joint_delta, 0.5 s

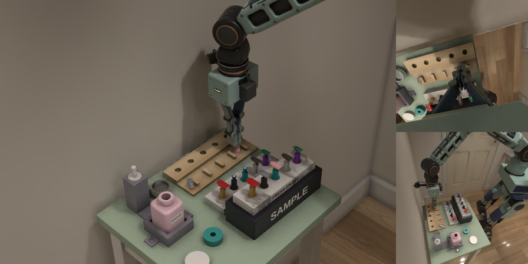R joints 0 63 32 73 -36 54 -157, 608 189 48, 0 0 -100, 28 -96 0, 0. Torso joints 401. Base. Camera -366 782 990, 69 -36 -63, -49 -87 -4

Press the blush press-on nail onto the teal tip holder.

R494520494487495492500500 B500500500
